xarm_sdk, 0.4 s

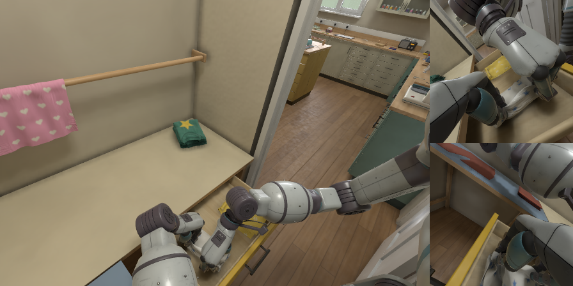R 369 119 752, 0 0 -100, 5 100 0, 0, tips 19 44 153, 30 61 154, 9 62 155. L 489 114 753, 0 -1 -100, 5 100 -1, 0, tips 23 -47 154, 31 -66 156, 6 -60 154. Base. Camera 226 414 1526, 46 -64 -61, -75 -65 12
right.set_servo_cartesian([368.8, 119.1, 751.6, 179.9, -0.1, 177.3])
right.set_gripper_position(0)
right.move_thumb(18.6, 44.1, 153.1)
right.move_index(29.6, 60.9, 154.3)
right.move_middle(9.3, 62.1, 154.7)
left.set_servo_cartesian([488.8, 113.7, 752.6, -179.6, -0.3, 177.2])
left.set_gripper_position(0)
left.move_thumb(23.4, -46.6, 154.1)
left.move_index(30.5, -65.6, 155.5)
left.move_middle(6.4, -59.8, 153.7)
base.move(0.0, 0.0, 0.0)

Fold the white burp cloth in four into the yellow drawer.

right.set_servo_cartesian([368.7, 134.7, 734.5, 179.8, 0.0, 177.3])
right.move_thumb(26.1, 82.9, 135.8)
right.move_index(27.5, 36.1, 141.3)
right.move_middle(6.6, 49.7, 147.7)
left.set_servo_cartesian([488.5, 129.2, 736.8, -180.1, 0.2, 177.2])
left.move_thumb(26.4, -87.4, 134.9)
left.move_index(28.6, -38.6, 142.1)
left.move_middle(7.0, -49.2, 147.6)
base.move(0.0, 0.1, 0.0)
